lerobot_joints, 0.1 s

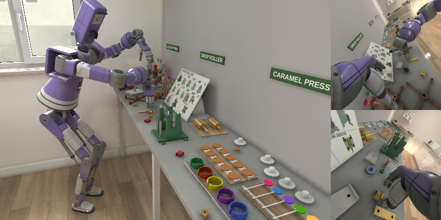R joints 103 -2 -87 72 53 -114 138, 527 36 65, -2 6 -100, 36 -93 -7, 40, tips 15 20 124, 21 74 125, 4 74 125, -12 75 122. L joints 81 85 -20 110 108 -85 -13, 420 346 320, 0 0 -100, -76 64 0, 96, tips 15 12 123, 21 -106 124, 4 -106 125, -13 -107 122. Torso joints 402. Base. Camera 847 -1450 592, -14 93 -35, 99 15 1
{"right_j1.pos": 103.3, "right_j2.pos": -2.0, "right_j3.pos": -87.4, "right_j4.pos": 71.5, "right_j5.pos": 53.1, "right_j6.pos": -114.0, "right_j7.pos": 137.9, "right_grip.pos": 41, "right_thumb_x.pos": 15.2, "right_thumb_y.pos": 19.7, "right_thumb_z.pos": 124.0, "right_index_x.pos": 20.9, "right_index_y.pos": 74.2, "right_index_z.pos": 125.3, "right_middle_x.pos": 4.1, "right_middle_y.pos": 74.3, "right_middle_z.pos": 125.2, "right_ring_x.pos": -12.4, "right_ring_y.pos": 75.2, "right_ring_z.pos": 121.7, "left_j1.pos": 80.6, "left_j2.pos": 85.5, "left_j3.pos": -20.3, "left_j4.pos": 110.1, "left_j5.pos": 107.7, "left_j6.pos": -84.8, "left_j7.pos": -12.8, "left_grip.pos": 100, "left_thumb_x.pos": 15.1, "left_thumb_y.pos": 12.0, "left_thumb_z.pos": 123.1, "left_index_x.pos": 21.1, "left_index_y.pos": -105.7, "left_index_z.pos": 124.2, "left_middle_x.pos": 4.0, "left_middle_y.pos": -106.2, "left_middle_z.pos": 125.3, "left_ring_x.pos": -12.5, "left_ring_y.pos": -106.9, "left_ring_z.pos": 121.5, "t1.pos": 401.9, "forward.pos": 0.0, "left.pos": 0.0, "turn_left.pos": 0.0}

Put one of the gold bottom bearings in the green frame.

{"right_j1.pos": 104.2, "right_j2.pos": -2.4, "right_j3.pos": -90.5, "right_j4.pos": 70.2, "right_j5.pos": 55.6, "right_j6.pos": -111.2, "right_j7.pos": 139.8, "right_grip.pos": 41, "right_thumb_x.pos": 15.3, "right_thumb_y.pos": 19.4, "right_thumb_z.pos": 124.0, "right_index_x.pos": 20.9, "right_index_y.pos": 73.4, "right_index_z.pos": 125.5, "right_middle_x.pos": 4.1, "right_middle_y.pos": 74.3, "right_middle_z.pos": 125.4, "right_ring_x.pos": -12.4, "right_ring_y.pos": 74.4, "right_ring_z.pos": 121.7, "left_j1.pos": 80.8, "left_j2.pos": 85.3, "left_j3.pos": -20.2, "left_j4.pos": 110.0, "left_j5.pos": 107.7, "left_j6.pos": -85.1, "left_j7.pos": -12.7, "left_grip.pos": 100, "left_thumb_x.pos": 15.1, "left_thumb_y.pos": 12.0, "left_thumb_z.pos": 123.1, "left_index_x.pos": 21.1, "left_index_y.pos": -105.7, "left_index_z.pos": 124.2, "left_middle_x.pos": 4.0, "left_middle_y.pos": -106.2, "left_middle_z.pos": 125.3, "left_ring_x.pos": -12.5, "left_ring_y.pos": -106.9, "left_ring_z.pos": 121.5, "t1.pos": 400.6, "forward.pos": -0.1, "left.pos": -0.2, "turn_left.pos": 0.0}
